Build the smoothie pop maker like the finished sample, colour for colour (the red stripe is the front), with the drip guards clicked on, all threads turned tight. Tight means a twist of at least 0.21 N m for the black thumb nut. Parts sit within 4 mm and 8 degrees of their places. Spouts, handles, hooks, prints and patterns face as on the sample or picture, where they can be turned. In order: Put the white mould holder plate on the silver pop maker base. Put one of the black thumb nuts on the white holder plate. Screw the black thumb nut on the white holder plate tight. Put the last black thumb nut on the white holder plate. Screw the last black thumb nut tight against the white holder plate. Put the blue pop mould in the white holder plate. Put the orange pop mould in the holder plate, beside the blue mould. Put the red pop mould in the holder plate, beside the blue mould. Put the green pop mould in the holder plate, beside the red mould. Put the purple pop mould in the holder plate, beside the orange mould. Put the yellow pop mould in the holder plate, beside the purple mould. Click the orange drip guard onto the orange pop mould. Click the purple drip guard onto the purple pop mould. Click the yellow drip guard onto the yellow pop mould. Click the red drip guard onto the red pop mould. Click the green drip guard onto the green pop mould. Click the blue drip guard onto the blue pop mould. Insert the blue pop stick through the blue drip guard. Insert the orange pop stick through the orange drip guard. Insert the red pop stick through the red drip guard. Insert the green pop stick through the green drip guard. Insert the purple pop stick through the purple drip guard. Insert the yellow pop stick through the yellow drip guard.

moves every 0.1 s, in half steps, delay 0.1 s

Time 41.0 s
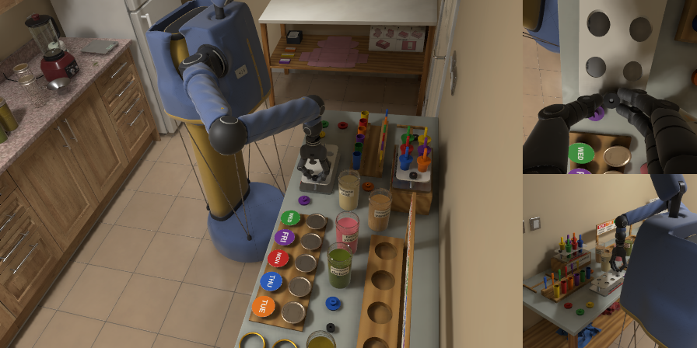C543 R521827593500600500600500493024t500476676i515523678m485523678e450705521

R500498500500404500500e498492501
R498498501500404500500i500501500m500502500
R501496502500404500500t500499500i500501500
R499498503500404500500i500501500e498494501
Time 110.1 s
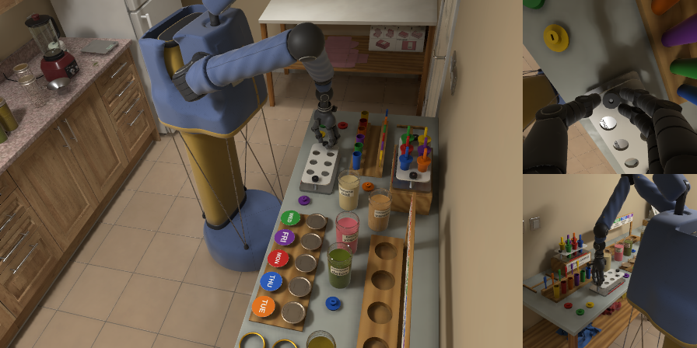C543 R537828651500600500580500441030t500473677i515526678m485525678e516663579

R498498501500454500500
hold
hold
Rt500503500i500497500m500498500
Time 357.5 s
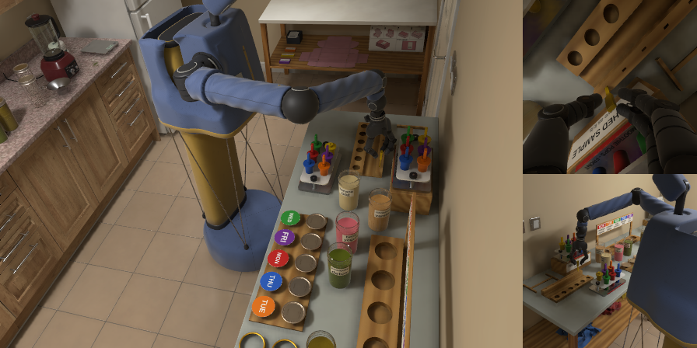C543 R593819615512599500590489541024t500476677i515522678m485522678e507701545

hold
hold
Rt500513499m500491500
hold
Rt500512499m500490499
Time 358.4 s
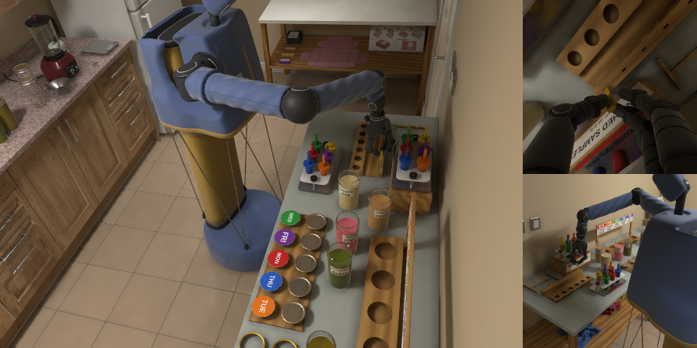C543 R593819615512599500590489541007t500488677i515522678m485512679e507701545

Rt500510497m500487496
Rt500511495m500485493
Rt500511495m500484493
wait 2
R499488503
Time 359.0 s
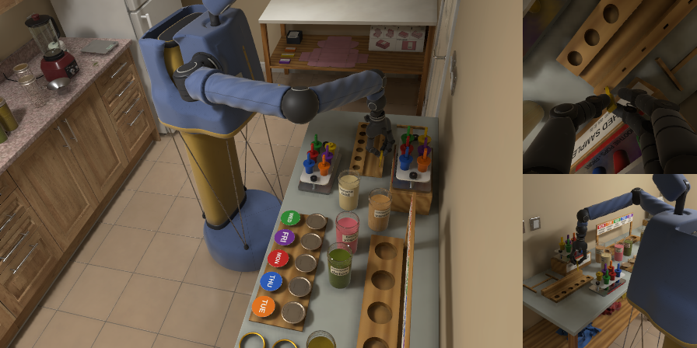C543 R593819615512599500590489541005t500489676i515522678m485512679e507701545

R499476503
R499460503
R499448503e495468504
R493446505
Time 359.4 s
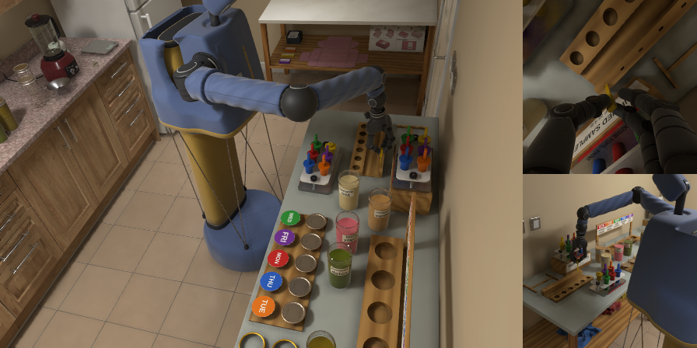C543 R593812614512599500590489541005t500489676i515522678m485512679e506696545

R483452510
R461458515500502500500e482450499
R439458520e472436495
R418456527500502500500e465450485
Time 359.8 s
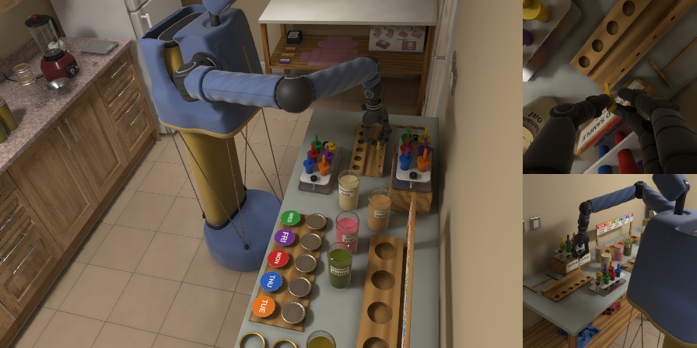C543 R583802617513599499591488540005t500489676i515522678m485512679e502685544

R406458530500502500500e463470475
R402458530500504500500e463474475
R402462530e466478478
R403464532501502502500e464474479
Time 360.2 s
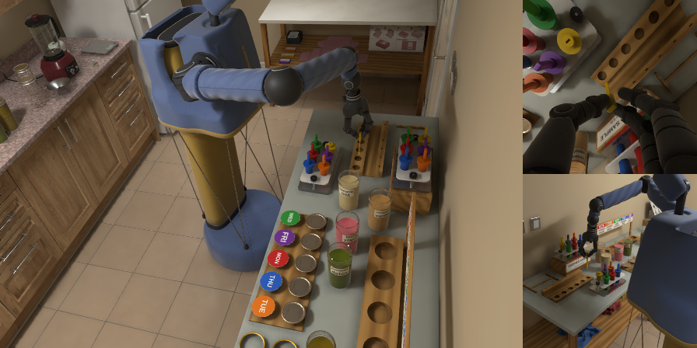C543 R563794623514599499591487538005t500489676i515522678m485512679e494678539

R405464533501502502500e465454491
R416468528e466438502
R432472524501502502500e470450502
R453480517
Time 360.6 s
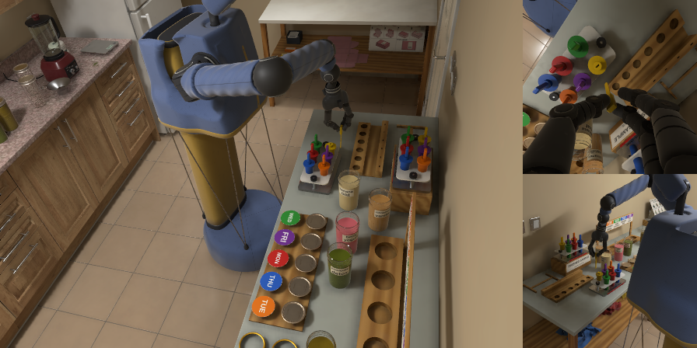C543 R546788628515599499592487537005t500489676i515522678m485512679e487667539

R472488510
R487496506
hold
R500498504
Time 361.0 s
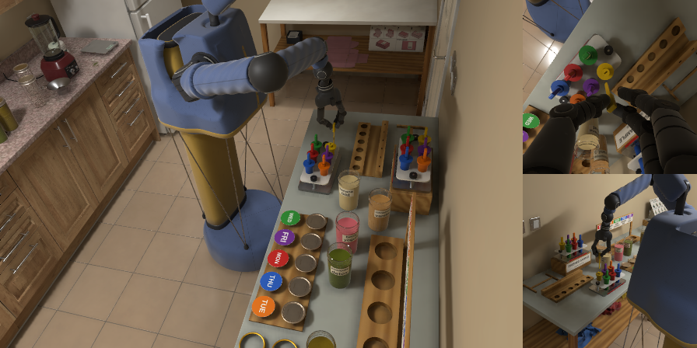C543 R544787629514599499592487537005t500489676i515522678m485512679e486666539

hold
hold
hold
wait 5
R496500511497502499500
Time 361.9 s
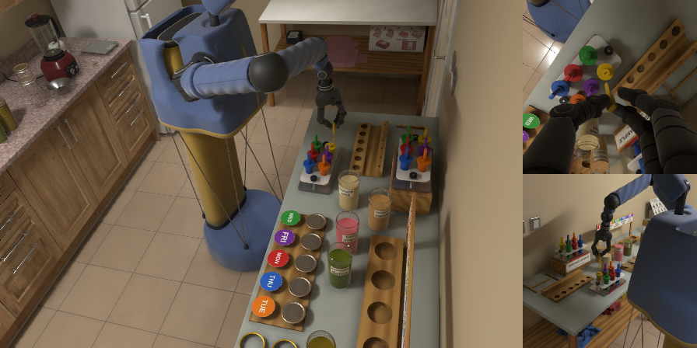C543 R544787629514599499592487537005t500489676i515522678m485512679e486666539

R493502518497506499500
R490504531495510498500
R488508536495512498500
R488508532495510498500
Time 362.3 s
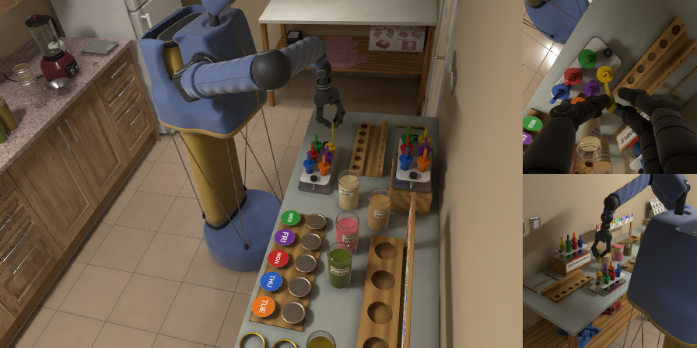C543 R542788633515599496594487532005t500489676i515522678m485512679e491664545

R492508521
R496504511
hold
R499498503
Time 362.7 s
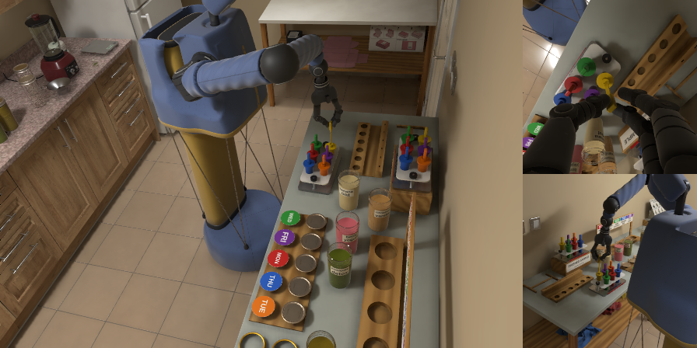C543 R541790636515599494595487529005t500489676i515522678m485512679e494665547

hold
hold
hold
hold
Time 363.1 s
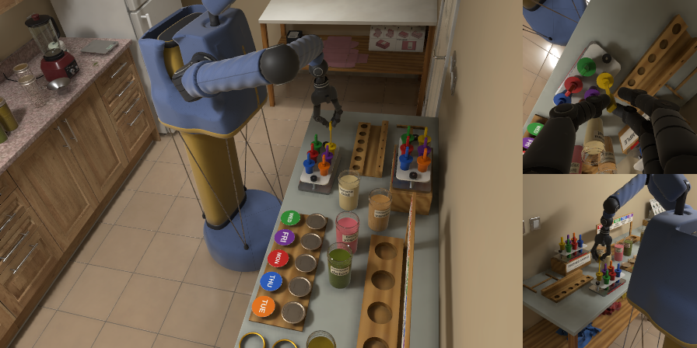C543 R541790636515599494595487529005t500489676i515522678m485512679e494665548

hold
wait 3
R497504503
R495510502
R496508502
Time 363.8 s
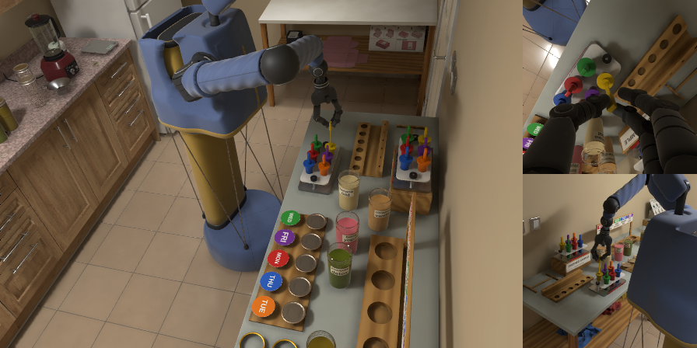C543 R541791636515599494595487529005t500490676i515522678m485512678e495665547

Rt500500499m500495497
Rm500491496
Rt500501499m500488495
R499502503m500485493
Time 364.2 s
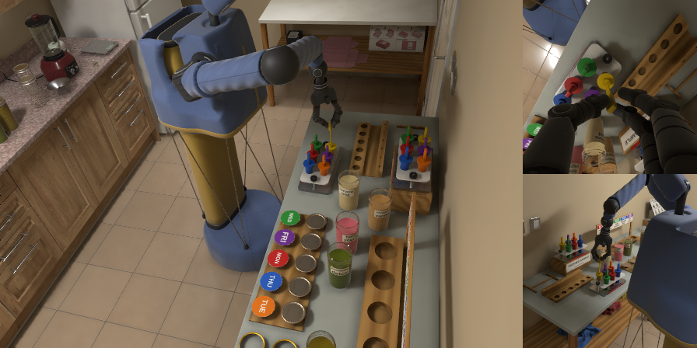C543 R541791636515599494595487529006t500488676i515522678m485511677e495665547

R499494503t500505498m500485493
R499488503500494500500t500508498e490492498
R499488503500480500500
R497492503500468500500
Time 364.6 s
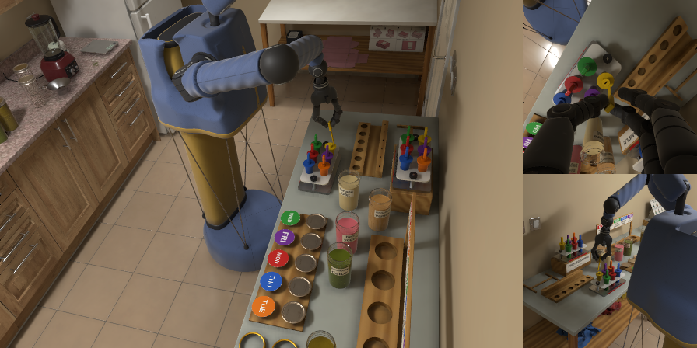C543 R541789636516599495593487535007t500487677i515522678m485510677e493664547

R496494502500462500500
R499494503500460500500
R499496503500460500500e483506481
R501496502500462500500
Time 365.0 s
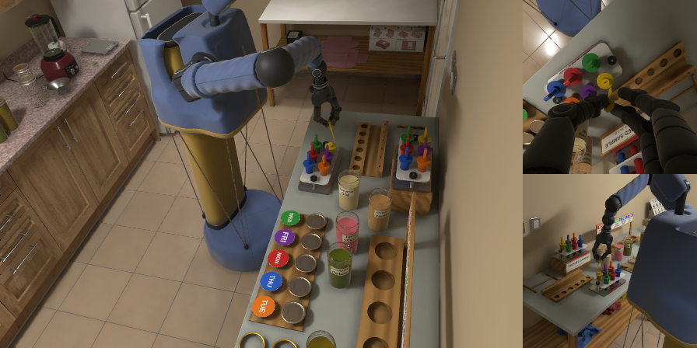C543 R540789636516599500579487560007t500487677i515522678m485510677e490665543

R501494502500462500500
R500496504500460500500
R499496503500460500500
R499496503500462500500e484506483
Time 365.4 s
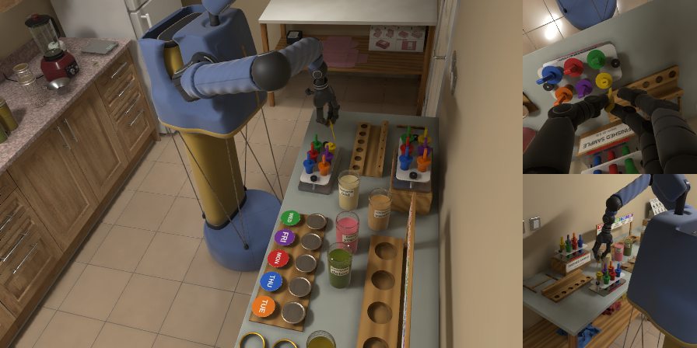C543 R541788636516599504558487580007t500487677i515522678m485510677e487666540

R499496503500462500500
R500496504500460500500
R500496504500460500500
R499496503500462500500e485502487
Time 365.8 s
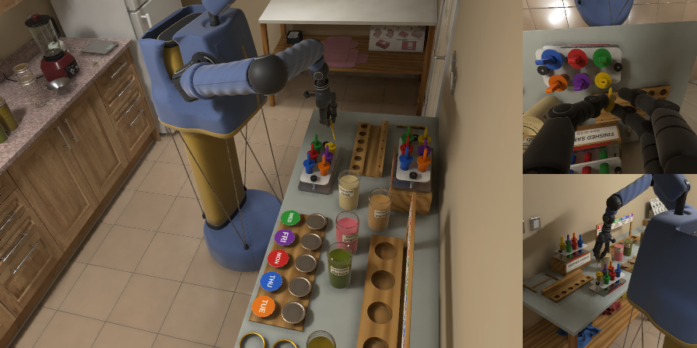C543 R541788637514599508533487594007t500487677i515522678m485510677e485667537

R499496503500462500500
R500494504500460500500
R502496504500460500500
R502496504500462500500
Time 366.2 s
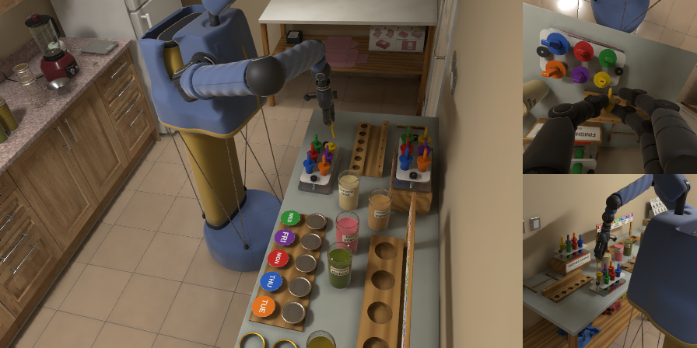C543 R541787637511599512504487599007t500487677i515522678m485510677e483667536

R500498504500460500500
R501498506500460500500e497500497
R501498506500460500500
R501496506500462500500
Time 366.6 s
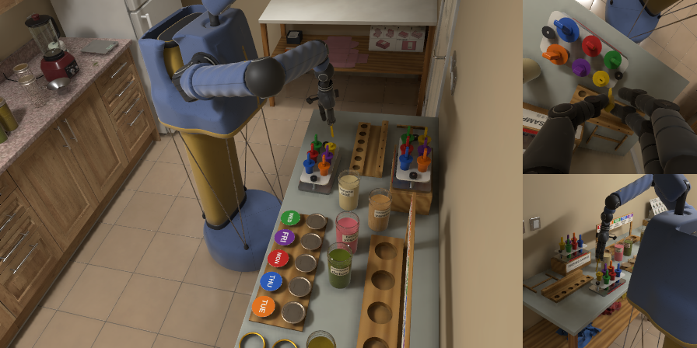C543 R541787637507599515475487596007t500487677i515522678m485510677e483667536

R500496504500462500500
R500498504500462500500
R501498506500460500500e504496505
R501498506500460500500
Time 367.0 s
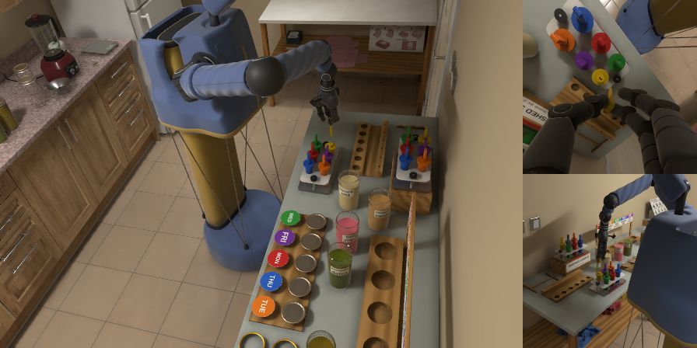C543 R541787638502599516446487583007t500487677i515522678m485510677e484667537

R501496506500460500500
R500498504500462500500
R500498504500462500500e507492512
R500500504500460500500
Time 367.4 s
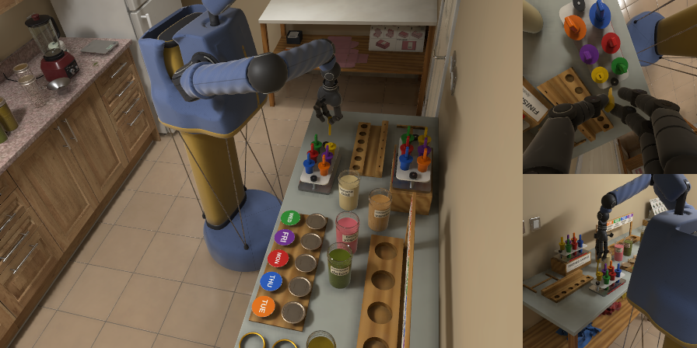C543 R541787638497599516424487564007t500487677i515522678m485510677e485665539

R501498506500460500500
R501498506500462500500
R501498506500462500500
R501498506500460500500e511486519
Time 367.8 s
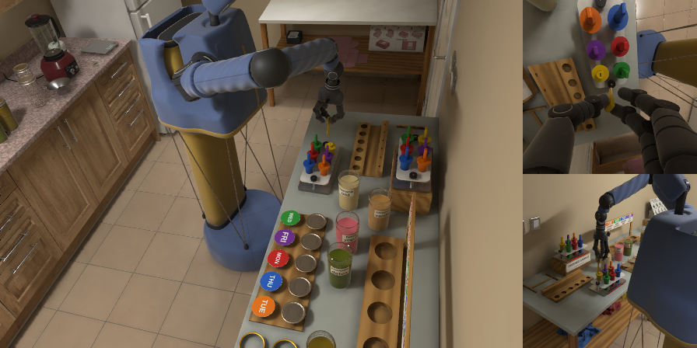C543 R541787639492599515409487539007t500487677i515522678m485510677e488663542

R500498504498460501500
R501498506497462499500
R499500507500462500500
R498500505500460500500
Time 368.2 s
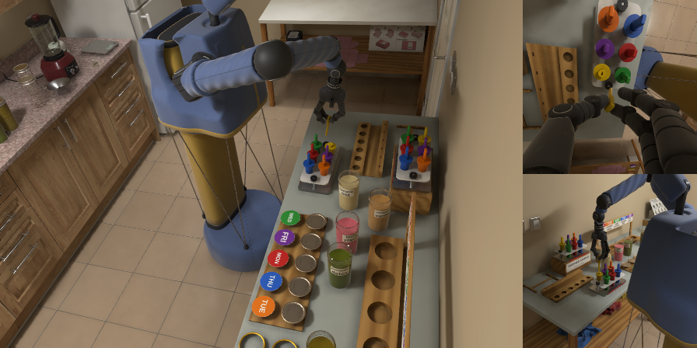C543 R541788640489599512402487515007t500487677i515522678m485510677e491660547

R500498504500460500500
R501498506500462500500e511484524
R501498506500462500500
R501498506500464500500
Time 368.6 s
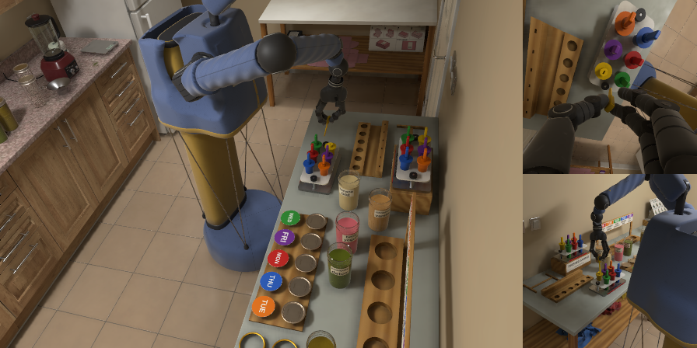C543 R541788640486599508402487486007t500487677i515522678m485510677e493656553

R500498504500472500500
R499500503500480500500
hold
hold
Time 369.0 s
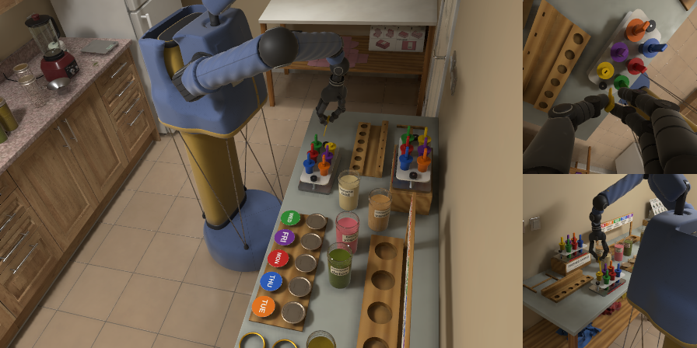C543 R541788640485599506405487471007t500487677i515522678m485510677e494655555

hold
hold
R500498504
hold
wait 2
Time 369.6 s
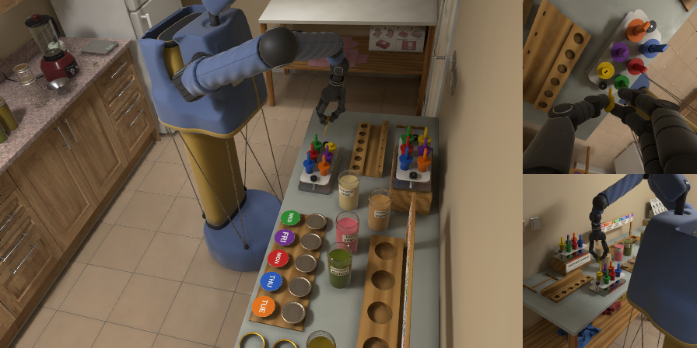C543 R541788640485599506405487472007t500487677i515522678m485510677e494655555

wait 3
R495494504498498495500
R494492507495498489500
R490488511491498480500
R488486512489496476500e487468515
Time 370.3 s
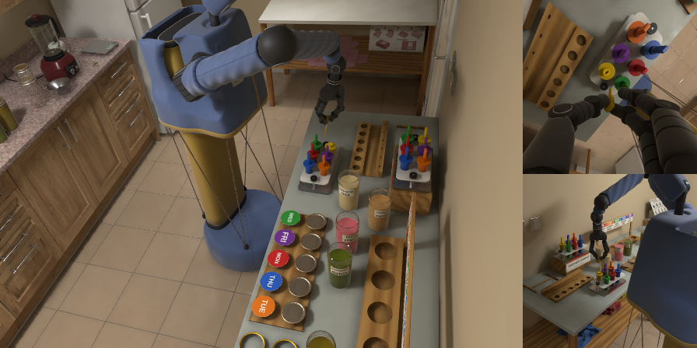C543 R540787641492600503405493471007t500487677i515522678m485510677e493652556

R490486511490496478500
R492490508494498485500
R496496506497500493500
R499498503
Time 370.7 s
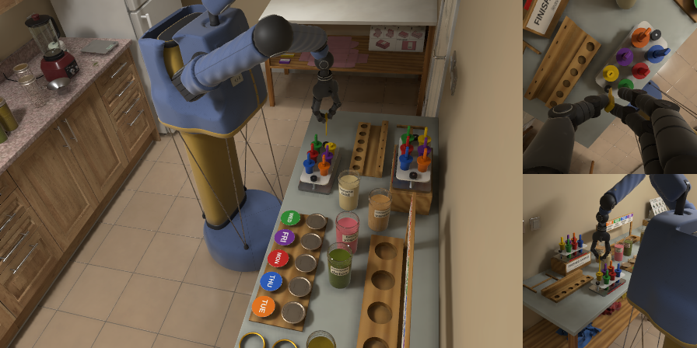C543 R539785642504600498405503469007t500487677i515522678m485510677e491647559

hold
hold
hold
hold
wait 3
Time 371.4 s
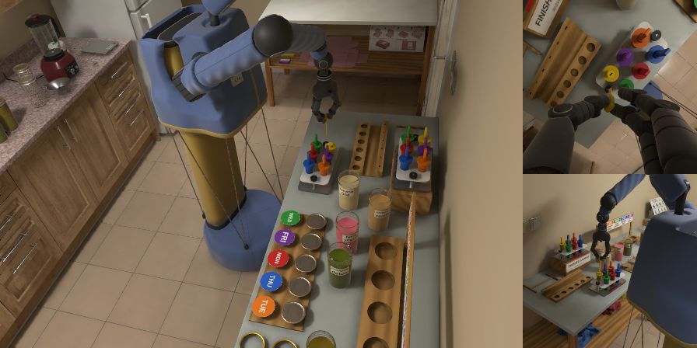C543 R539785642504600498405503469007t500487677i515522678m485510677e491647559

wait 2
R502500495
R506502484500502500500
R511506471498506501500
R514508463498508501500
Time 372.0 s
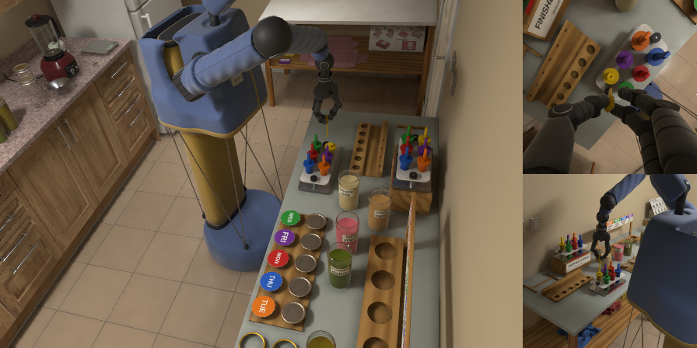C543 R541786637503600497404503472007t500487677i515522678m485510677e490648557

R510508469498506501500
R506508480497504499500
hold
R501500502
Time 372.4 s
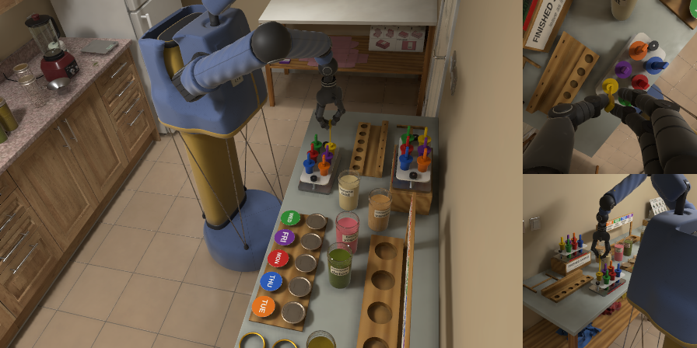C543 R542788633504600496403503474007t500487677i515522678m485510677e490650554

hold
hold
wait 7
R499504503
R499510503
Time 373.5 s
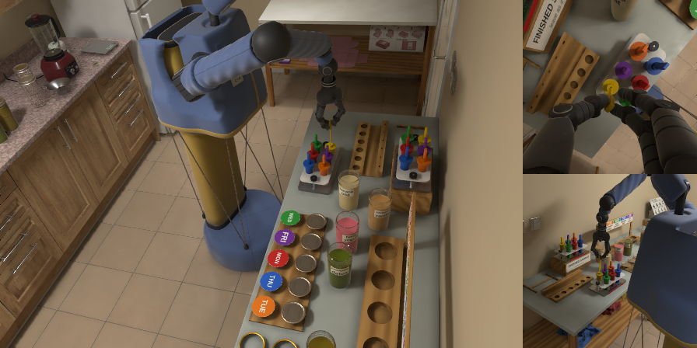C543 R542788633504600496403503474007t500487677i515522678m485510677e490650554

R500508504
hold
hold
hold
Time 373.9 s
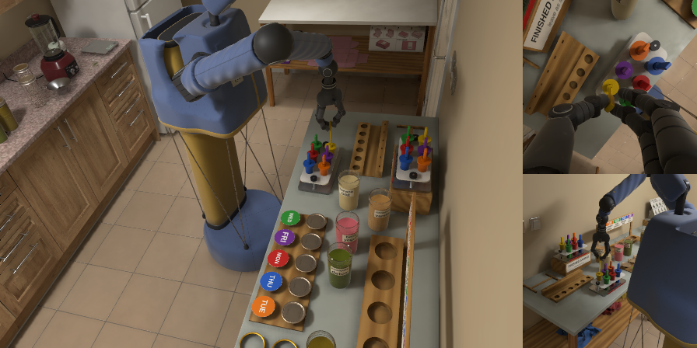C543 R543790633504600496403503474007t500487677i515522678m485510677e491651554

R499502503
R499506503
hold
R499500503
hold
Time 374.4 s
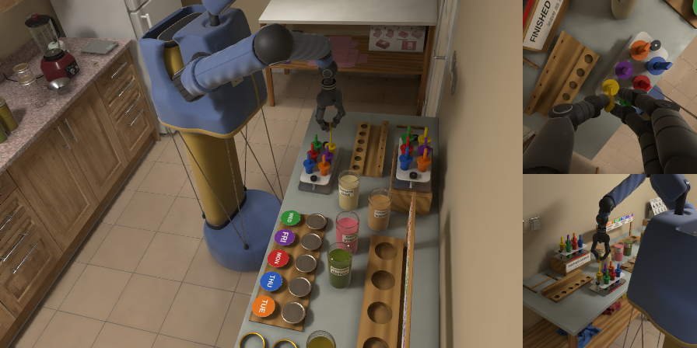C543 R542791633504600496403503474007t500487677i515522678m485510677e491652554

hold
R500502504
R500506504
hold
R499500503e499500498
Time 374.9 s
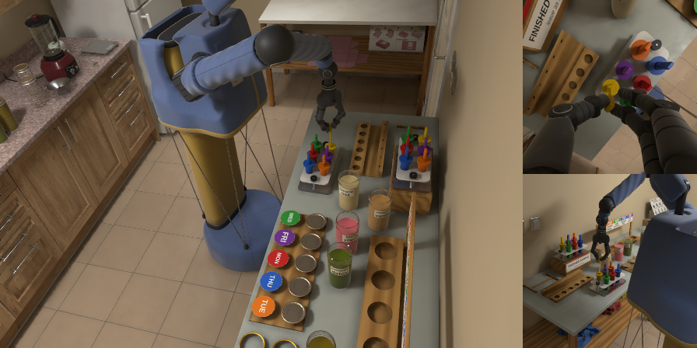C543 R543792633504600496403503474007t500487677i515522678m485510677e492653554

Re497500499
hold
R499500503
R499502503
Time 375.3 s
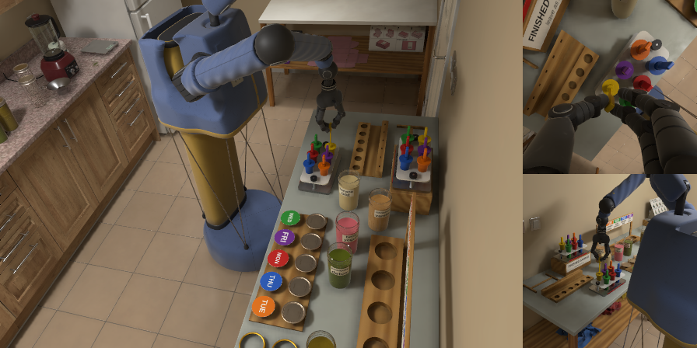C543 R543792633504600496403503474007t500487677i515522678m485510677e492652555

R500506504
R500504504
hold
hold
